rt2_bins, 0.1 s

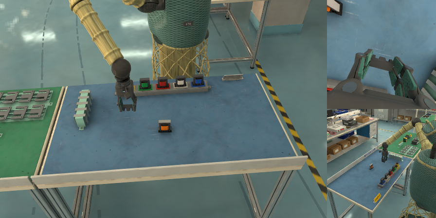R 668 -410 80, 1 0 -100, -14 -99 0, 54. Base. Camera 1687 -350 1027, -71 8 -70, 15 99 -4

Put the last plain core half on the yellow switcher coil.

0 109 129 134 128 128 129 153 128 128 128
